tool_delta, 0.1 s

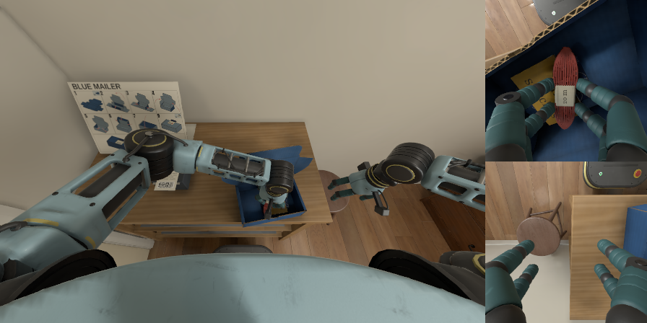R 346 512 197, 0 100 9, -100 1 -1, 79, tips 19 -48 131, 19 47 131, -19 47 131, -19 -47 131. L 100 586 200, 3 100 8, -95 0 32, 24, tips 19 19 131, 19 -21 131, -19 -21 131, -19 19 131. Base. Head 0 58. Camera 1426, 0 85 53, 100 0 0

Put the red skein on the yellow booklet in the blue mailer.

R500500500500500500501t500499500i500501500m500500500r500500500 L500500500500500500485t500495499i500509498m500508498r500492498 B500500500
